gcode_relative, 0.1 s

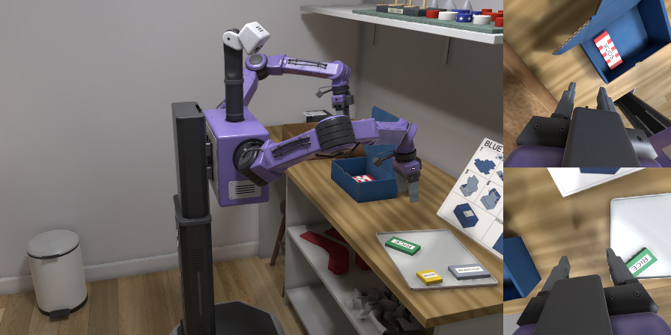R 558 -286 114, 19 -1 -98, -4 -100 0, 71. L 537 197 210, 9 -17 -98, -69 -73 6, 42. Base. Camera -260 -1583 778, 21 91 -37, 97 -23 -1

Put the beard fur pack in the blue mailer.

T1 G91 G1 X2.0 Y-23.0 Z-3.2 A-0.2 B0.0 C-0.2 S70.7
